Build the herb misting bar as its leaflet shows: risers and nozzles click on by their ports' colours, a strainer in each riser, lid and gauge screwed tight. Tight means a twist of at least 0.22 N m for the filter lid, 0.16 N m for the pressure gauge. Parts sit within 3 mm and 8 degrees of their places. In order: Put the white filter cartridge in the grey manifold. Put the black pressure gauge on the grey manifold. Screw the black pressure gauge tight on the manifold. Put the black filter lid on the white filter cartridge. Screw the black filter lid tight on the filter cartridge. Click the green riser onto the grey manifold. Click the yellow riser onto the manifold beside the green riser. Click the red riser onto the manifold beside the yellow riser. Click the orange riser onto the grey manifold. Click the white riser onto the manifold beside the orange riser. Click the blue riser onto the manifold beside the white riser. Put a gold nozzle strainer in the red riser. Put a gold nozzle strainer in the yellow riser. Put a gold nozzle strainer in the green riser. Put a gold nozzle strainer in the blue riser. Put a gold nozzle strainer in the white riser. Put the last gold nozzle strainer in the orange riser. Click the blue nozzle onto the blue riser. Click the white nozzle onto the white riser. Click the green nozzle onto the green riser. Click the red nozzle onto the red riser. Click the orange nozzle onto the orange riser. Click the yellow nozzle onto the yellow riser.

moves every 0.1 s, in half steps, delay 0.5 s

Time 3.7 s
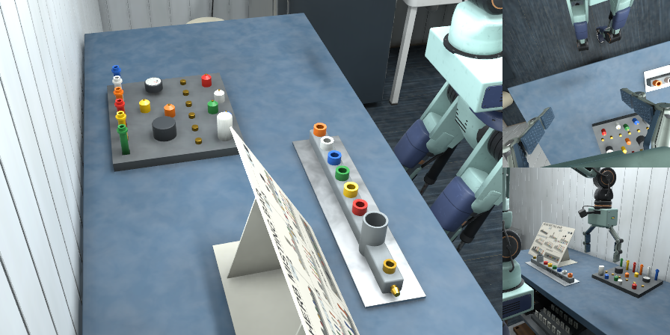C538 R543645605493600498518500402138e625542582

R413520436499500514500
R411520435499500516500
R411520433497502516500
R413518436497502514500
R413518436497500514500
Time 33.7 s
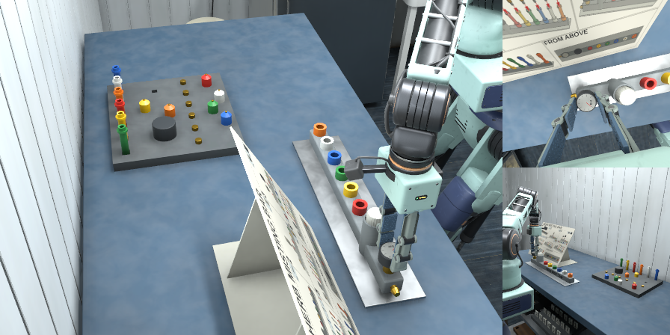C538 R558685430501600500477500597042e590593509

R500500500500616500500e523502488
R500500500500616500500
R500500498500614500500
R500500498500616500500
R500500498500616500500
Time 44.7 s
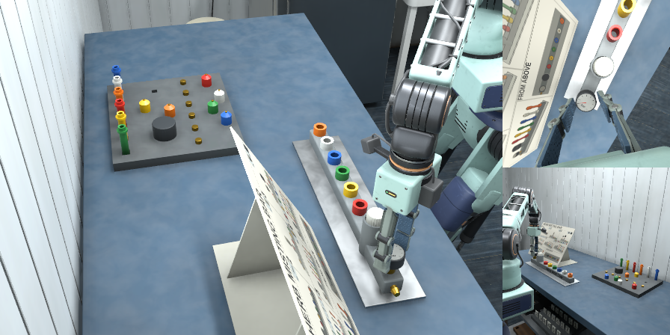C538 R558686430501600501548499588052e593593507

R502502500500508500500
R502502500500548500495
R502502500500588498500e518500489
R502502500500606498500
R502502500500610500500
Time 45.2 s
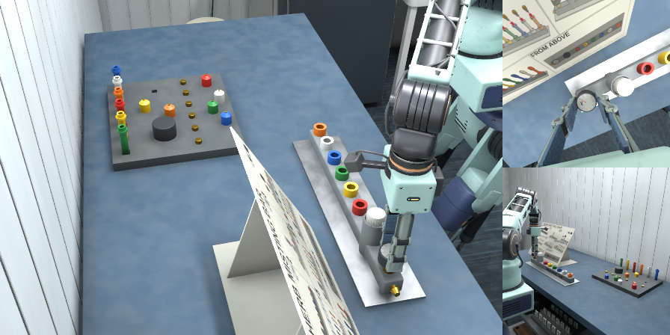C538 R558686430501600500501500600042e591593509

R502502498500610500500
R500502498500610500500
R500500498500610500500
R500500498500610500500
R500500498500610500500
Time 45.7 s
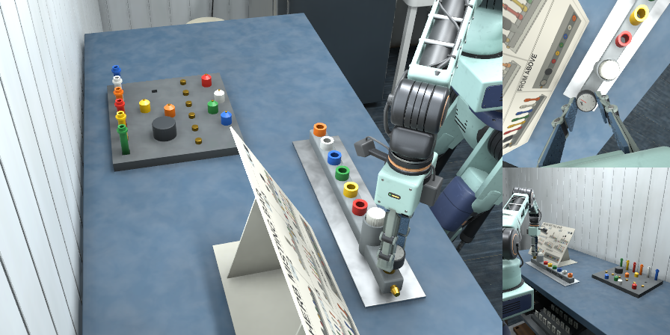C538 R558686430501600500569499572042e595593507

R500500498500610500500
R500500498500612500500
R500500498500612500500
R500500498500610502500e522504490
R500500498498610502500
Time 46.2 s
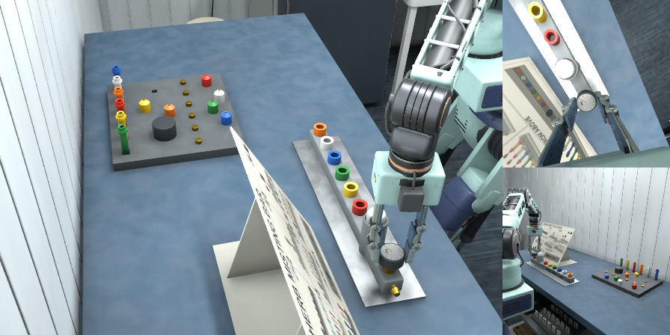C538 R558686430501600501597499476042e599593504

R500500498500610500500
R500500498500610500500
R500500500500610500500
R500500500500610500500
R500500500500610502500
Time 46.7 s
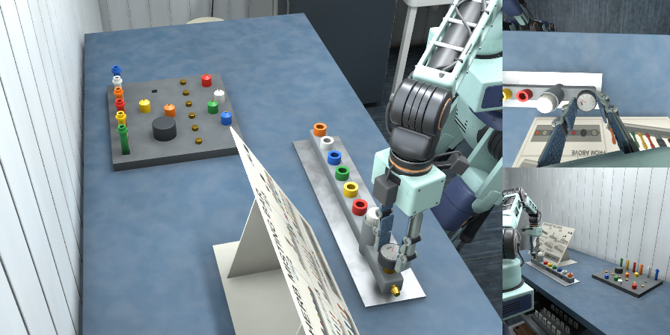C538 R558686430501600501528500404042e603594502

R500500500500606500500e520510490
R500500500500592500500
R502500500500572502500
R502500500500556500500
R502500500500542500500
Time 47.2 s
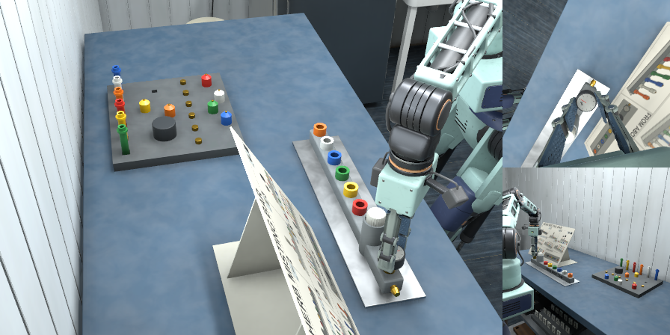C538 R558686430501600501424501435042e607596500

R502500500500524500500
hold
hold
R502500502502502500510
hold
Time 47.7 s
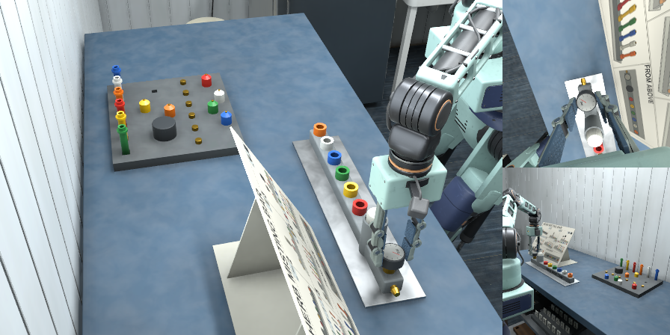C538 R558686430501600500401501483043e610598498

R502500502500500500500
hold
hold
hold
R497476504500450500500
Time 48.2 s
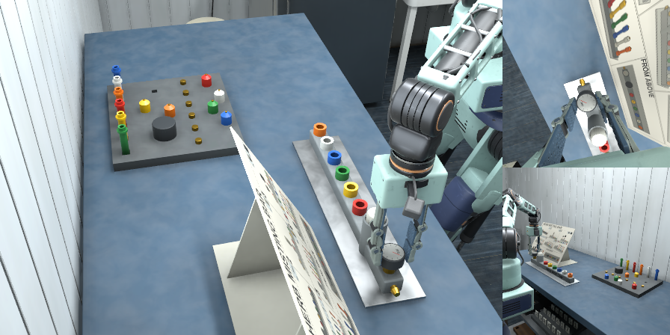C538 R558686430501600501401501487052e610598498

R490452510500402500500
R471436531500392502500
R451432551499394504518
R430442574499398506500
R417456588500402508500
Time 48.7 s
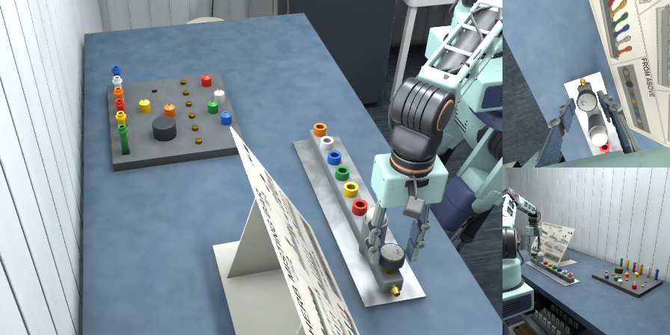C538 R558683431501600500407501462052e610596499

R412466593500406508500
R412468593502408511500
R410472596504406513500e468458557
R410478596506408513500
R410488594508420512500
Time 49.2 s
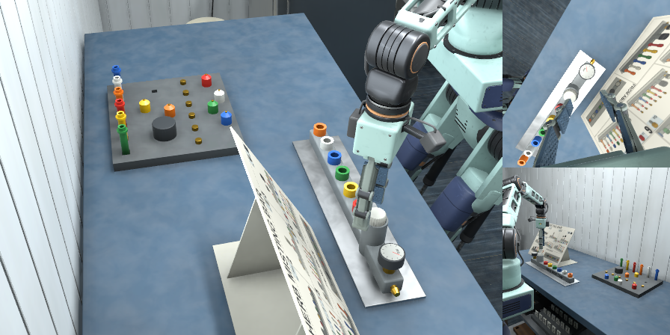C538 R543669446497600498471497404070e603579511

R408496596506438511500
R410506596502474511500
R410512594498508508500
R410520594496522507500
R410526592495522507500
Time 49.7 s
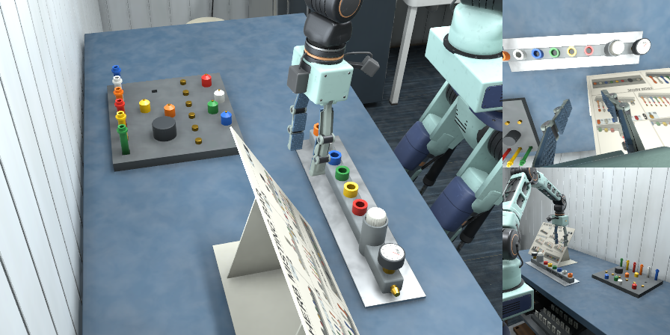C538 R516662474490599494557501418070e593568527

R412528595495524507500
R412528593495524507500
R412528593495524507500e455526520
R412528593496522509500
R412530593496522509500
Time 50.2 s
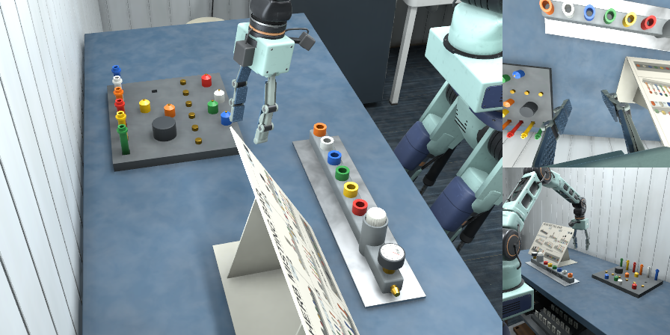C538 R492667500482598492550502413070e582569537

R413530591496522507500
R421536578496520507500
R435542559497514505500
R457540532497508504500
R478534510
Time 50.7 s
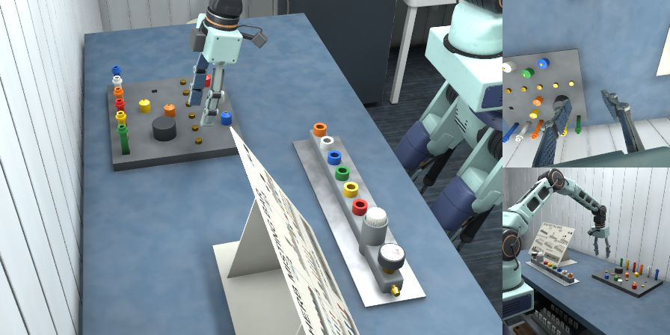C538 R470674523475596492532501405070e569577544

R492518498
hold
hold
hold
R496514499
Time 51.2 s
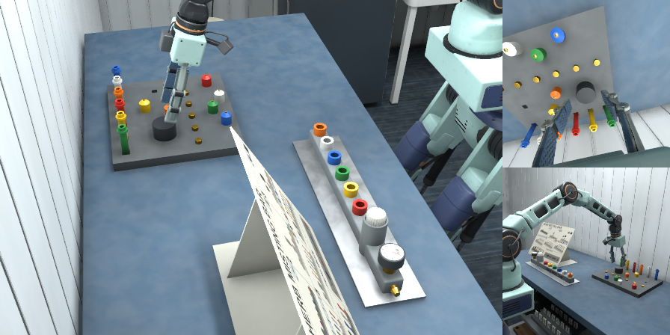C538 R455685537471596493520499402070e558588550

R492526498
R490534498
R490530498
R492526498
R494518499
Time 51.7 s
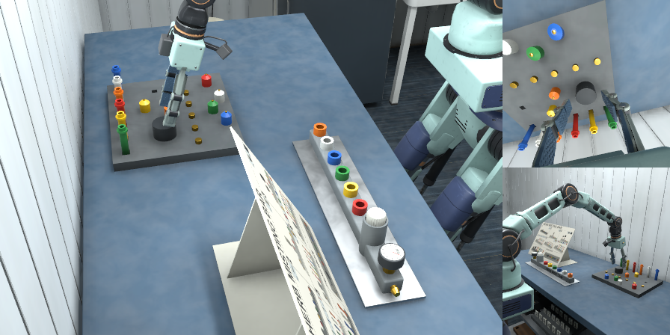C538 R454686537471595493521499402070e557589550

R498510500
hold
hold
R500498500500500500478
hold
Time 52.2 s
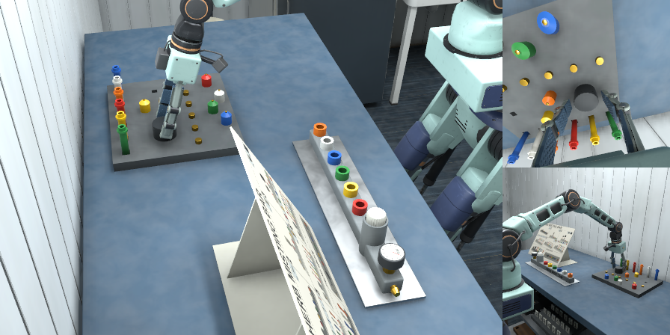C538 R452694536471595493521499402070e554595550

hold
hold
hold
hold
R500500500500500500495
hold
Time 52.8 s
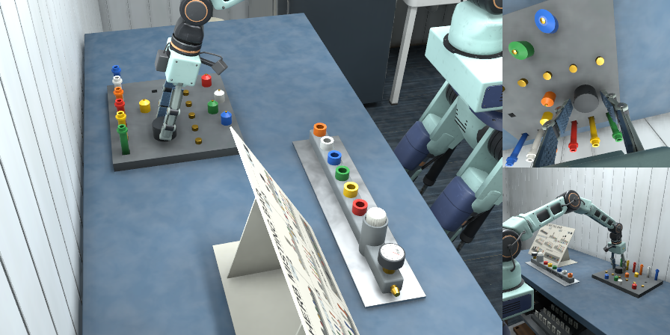C538 R452694536471595493521499402052e554595550

hold
hold
hold
R503480496
R512462490
R541458467
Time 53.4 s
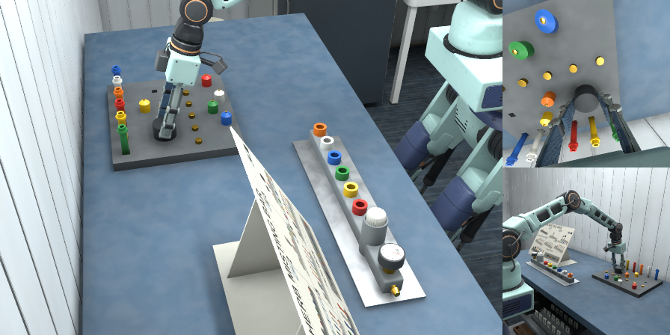C538 R452694536471595493521499402051e554595550

R567470442
R586478427
R595482421
R596482419
R596482419e574460454
R596482419500502498500
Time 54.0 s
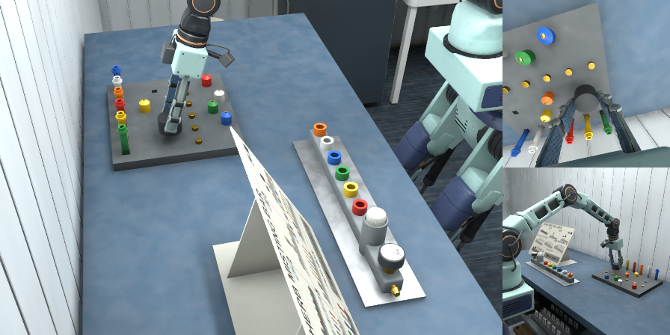C538 R463686527470595493521499402051e562585546

R596482417
R595482421
R596484419
R596482419
R596482419
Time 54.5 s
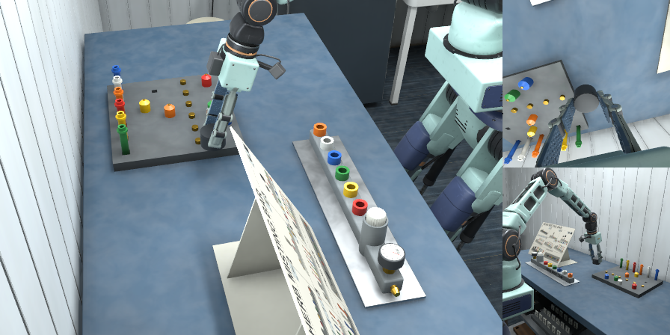C538 R489681505470595494520500402051e582572534

R596482419
R596484419
R596484417
R596482419
R596482417
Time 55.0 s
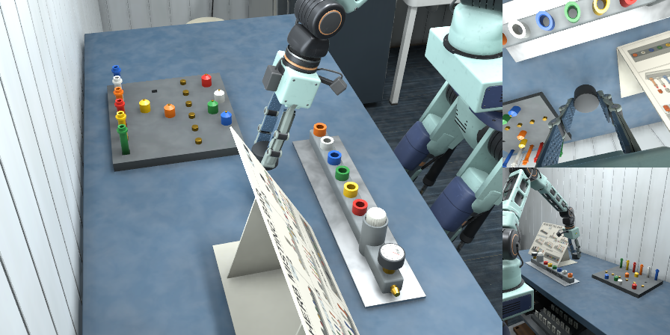C538 R513676485470595494520500402051e601566526

R595484421e558510475
R585488429
R571494441
R544510462
R518524483
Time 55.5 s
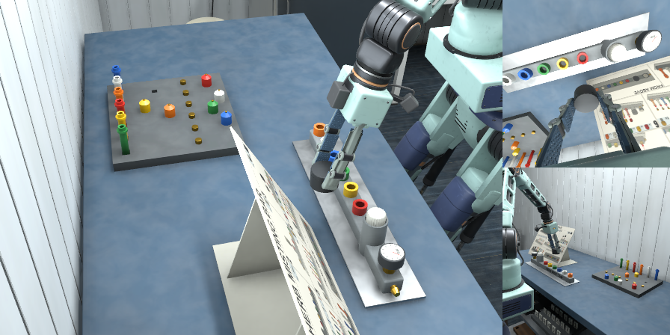C538 R542671461470595495520501402051e618565521

R503518495
hold
hold
R500500500
hold
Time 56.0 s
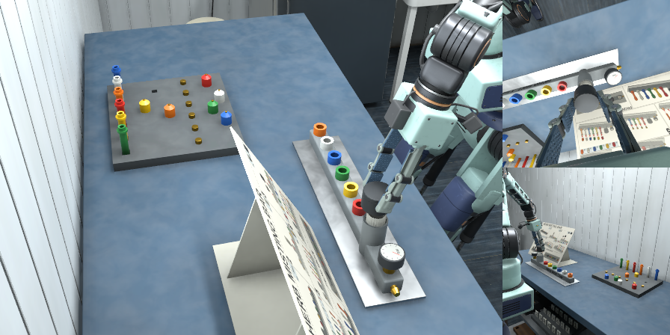C538 R555672450470595495520501402051e627568515

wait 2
R500506500
R500512500
R500516500
R500516498
R500520498
R500522500
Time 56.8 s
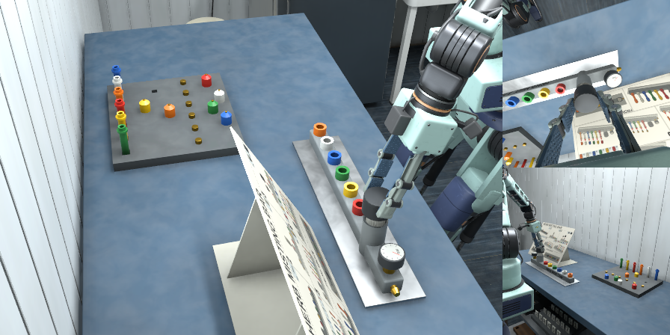C538 R555674450470595494520500402051e627569515

R500514502
R500504500
hold
hold
R500500500
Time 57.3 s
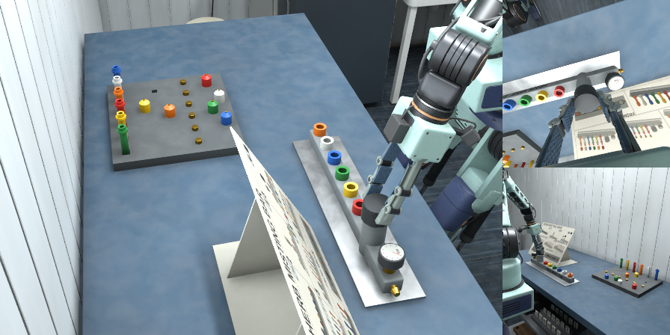C538 R555679450470595494520500402052e626571513

hold
hold
hold
R500500500500500500511
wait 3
R500502500500484498500
R498504502504442491500
R495504503509406487500
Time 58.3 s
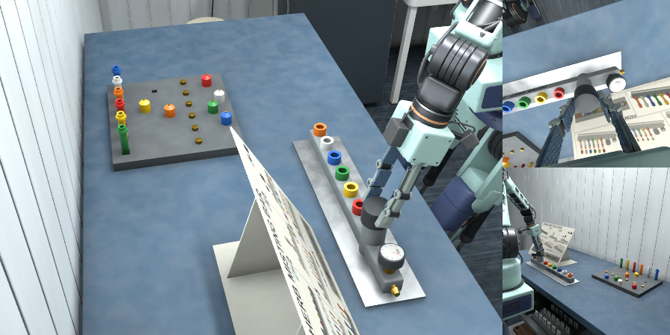C538 R555679450470595494520500402055e626570513

R494500501511392488500
R498500500513390488500
R498498500514392491500
R498500500516392493500
R500502498517390497500e453532491
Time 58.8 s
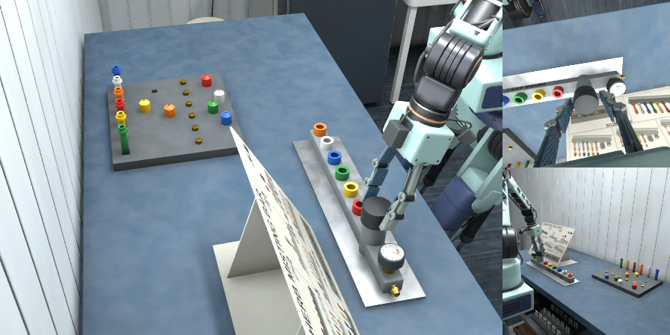C538 R555679450477597489547501412062e617567518

R500502498516392501500
R500502500517392505500
R498502500513390507500
R500502500507392504500
R500500500502394500500
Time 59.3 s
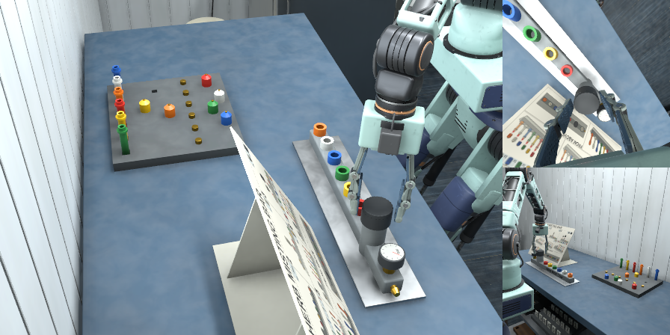C538 R554679449501600491600500506062e598571522

R500500500500392500500
R500500500500400500500
R500500500500420500500e488500508
R500500500500446500500
R502500500500474500500
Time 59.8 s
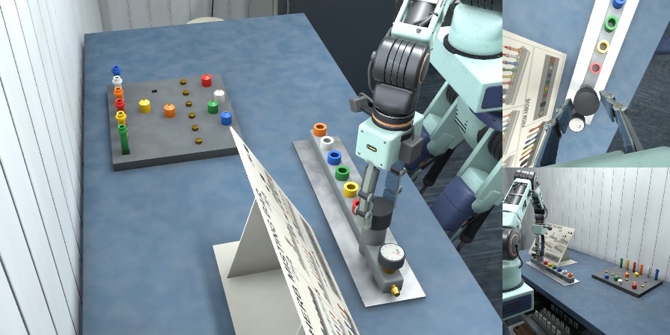C538 R554679449501600501546499589062e591576521

hold
hold
R500500498
R500498498500502500486
hold
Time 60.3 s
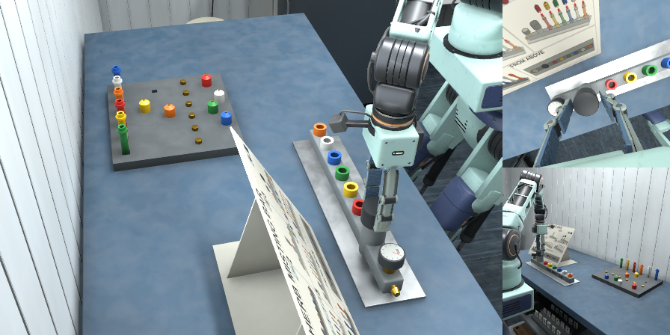C538 R554679449501600501484499599062e588576523

R500500500500500500500
hold
R500500498500508500500
R500500498500548500500
R500500498500592500496
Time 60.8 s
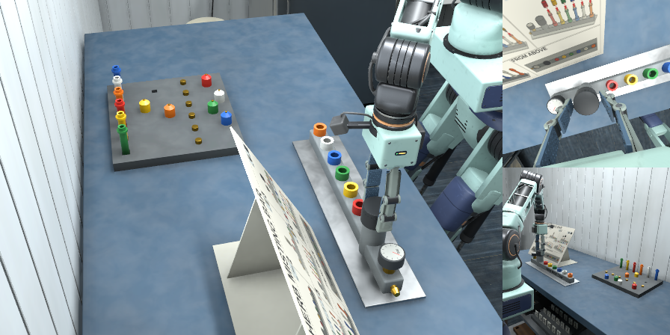C538 R554679449501600501484499599055e588576523

R500500498498612500500
R502500500498614500500
R502500498500614500500
R502500498500614500500
R502500498500616502500e532498484
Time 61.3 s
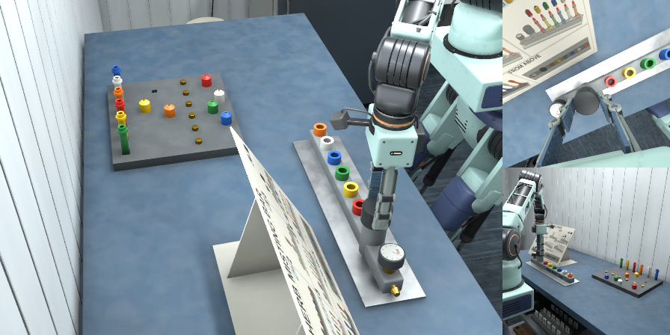C538 R554679449501600501531499595051e590576522

R502500498500616502500
R502500498500614502500
R502500498500614502500
R502500498500614502500
R502500498500614502500e532502484
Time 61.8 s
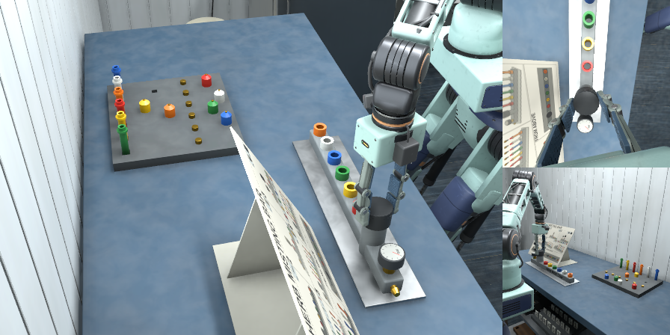C538 R554679449501600501596499527051e596575518

R502498498500616502500
R504498499500616502500
R504498499500616500500
R504498499500616500500
R504498499500616500500e530512482
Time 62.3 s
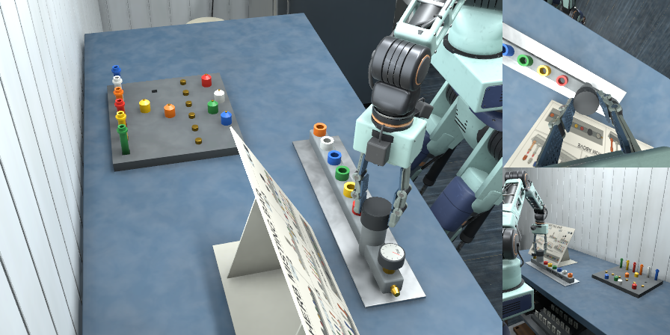C538 R554680449501600501569500428051e603576514

R504498499500616500500
R505498497500614500500
R505498497500614500500
R505498497500616500500
R505498497500608500500
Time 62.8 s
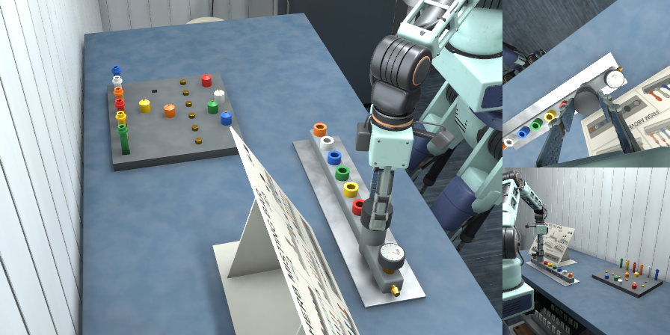C538 R554680449501600501456501410051e610578510

R505498497500566500500
R505498497500522500500
hold
hold
R500500500500500500500
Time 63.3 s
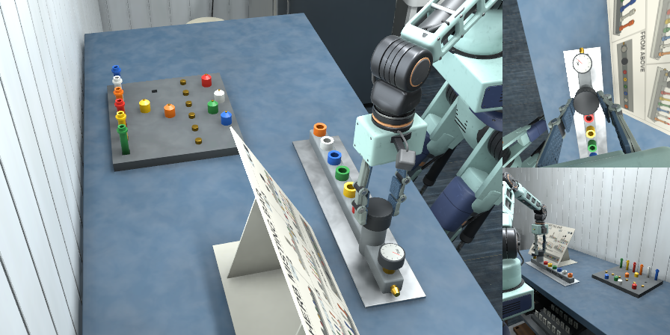C538 R554680449501600501401501485051e615582506

hold
hold
hold
R500500500500500500500
hold
hold
hold
R500500500500500500511
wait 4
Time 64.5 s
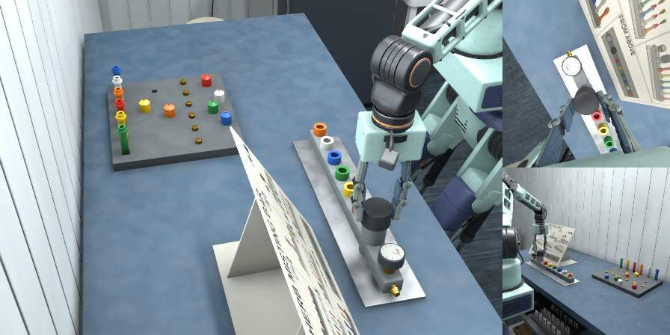C538 R554680449501600501400501495051e616582505

R500500500500468500500
R502498498500420500500
R502498498500392500500
R502498498500386500500
R500500500500386500500
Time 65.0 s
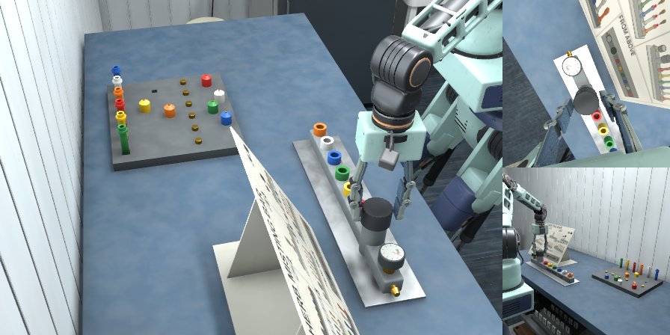C538 R554680449501600501400501492062e616582505

R500500500500386500500
R500500500500386500500e481492513
R500500500500386500500
R500500500500384500500
R498500502500384500500
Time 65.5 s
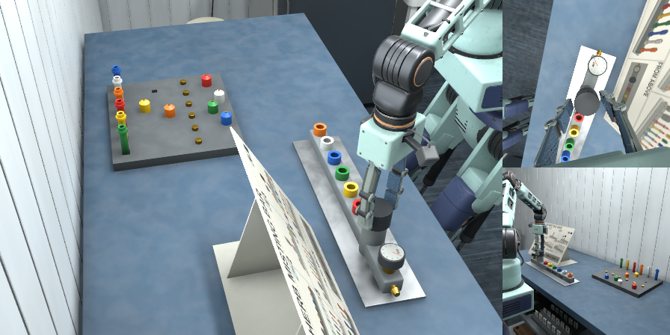C538 R555680449501600501454501411062e610579509

R500500500502384500500
R500500500502386500500
R500500500500386498500
R500500502500386498500
R500502500500384500500e482498511
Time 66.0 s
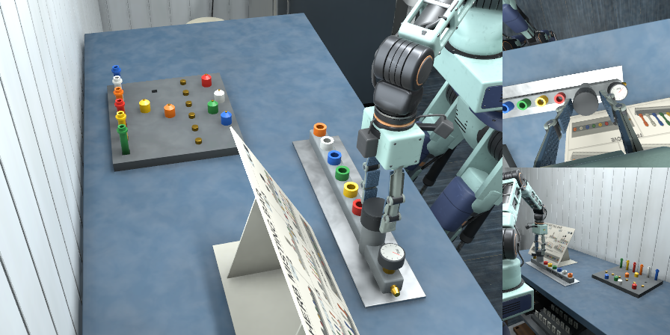C538 R554680449500600500549500413062e604576514

R500502500500386500500
R500500500500384500500
R500500500500384500500
R500500500500386500500
R500502500502386500500
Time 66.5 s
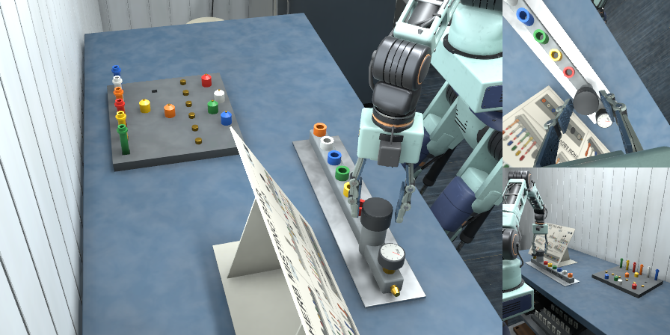C538 R554680449501600501600499503062e598575518

R500500500500384500500
R500500500500386500486
R500500502500416500500
R500500500500462500500
hold
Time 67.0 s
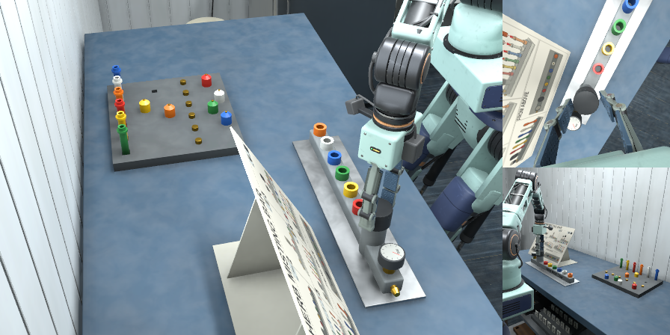C538 R555680449501600501533499594062e591576521

hold
R500500500500532500500
R500500500500578500495e523496486
R500500500500608500500
R500500500500614500500
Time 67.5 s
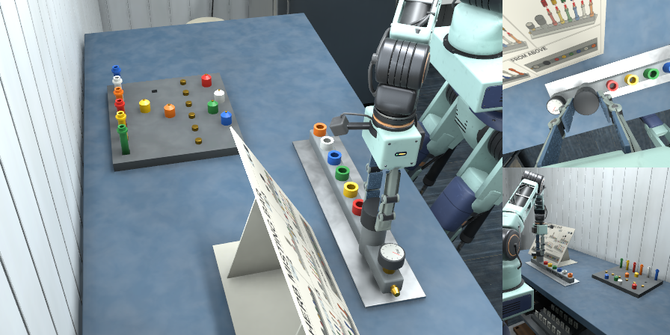C538 R554680449501600500484500599052e587576524

R500500500500614500500
R500500500500616500500
R502500500500614500500
R502500500500614500500
R502500500500616500500
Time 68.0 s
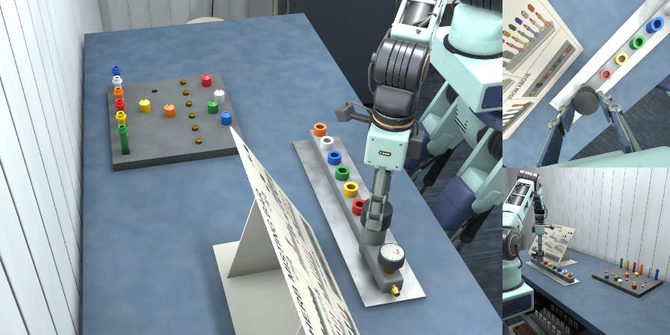C538 R554680449501600501561499579052e591576521

R502500500500616500500e532502482
R502498498500614500500
R502498498500614500500
R502498498500616500500
R502498498500616500500
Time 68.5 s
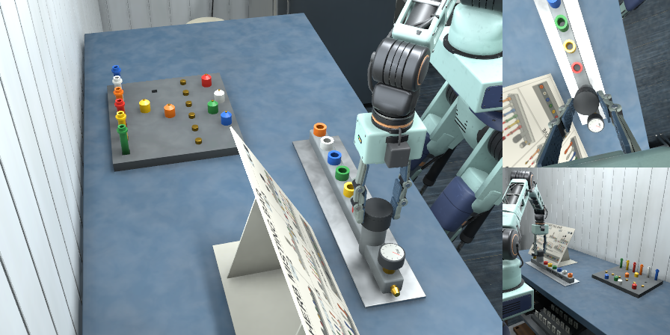C538 R554680449501600501600499492052e597576517

R502498498500614500500
R502498498500614500500
R504498499500616500500
R504498499500616500500
R504498499500614500500e528512481
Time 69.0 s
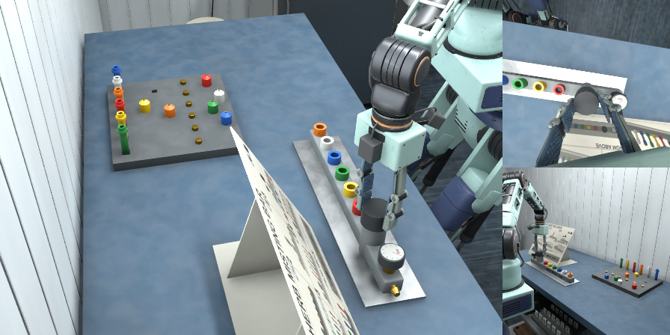C538 R554680449501600501529500404052e605577513

R504498499500614500500
R505498497500614500500
R505498497500614500500
R505498497500584500500
R505498497500536500500
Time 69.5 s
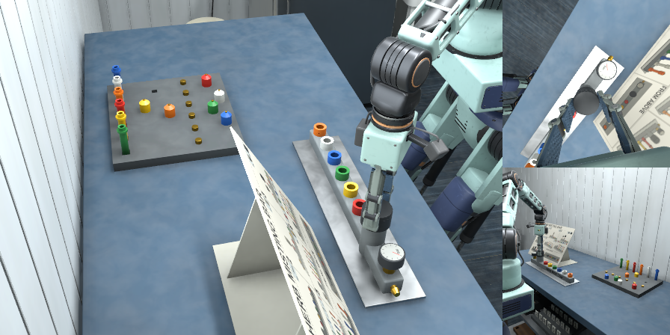C538 R554680449501600501428501431052e611579509

R505498497500508500500
hold
R500500500500500500500
hold
hold
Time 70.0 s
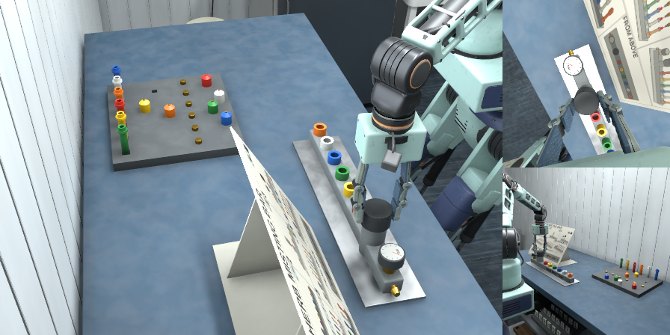C538 R554681449501600501400501494052e616582505

hold
hold
R502500500500500500510
hold
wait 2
R498500500500476500500
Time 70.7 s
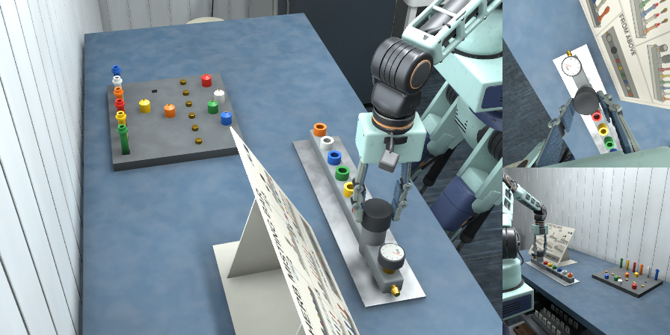C538 R554681449501600501400501495052e615582505

R500498498498430500500
R502498498498396500500
R502498500500386500500
R500500500502386500500
R498500500500386500500
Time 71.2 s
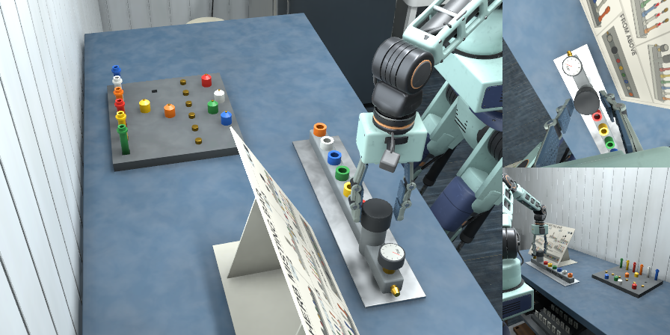C538 R554681449501600501401501488062e615582506

R500500500500386500500e479492512
R500500500500386500500
R500500500500384500500
R498500502500384500500
R500500500500386500500
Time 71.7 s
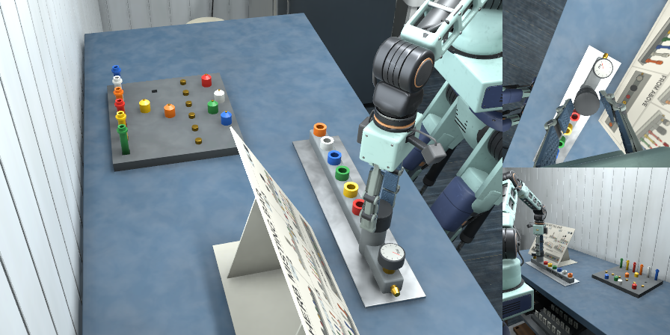C538 R555680449501600501470501404062e609578510

R500500500502384500500
R500500500502386500500
R500500500500386500500e479498512
R500500500500386500500
R500500500500386500500
